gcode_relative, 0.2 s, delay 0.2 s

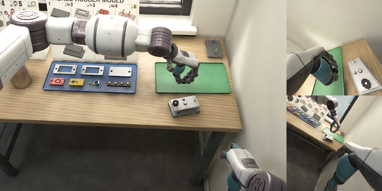R 738 198 176, 0 0 -100, 14 99 0, 119, tips 21 -14 152, 30 130 154, 6 130 155. L 682 655 89, 0 0 -100, -95 -32 0, 14, tips 21 -40 152, 34 -76 155, 9 -75 154. Base. Camera 475 -55 916, 3 61 -79, 100 -4 1

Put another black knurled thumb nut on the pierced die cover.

T2 G91 G1 X7.4 Y-16.4 Z-0.4 A0.1 B0.3 C12.5 S0.0
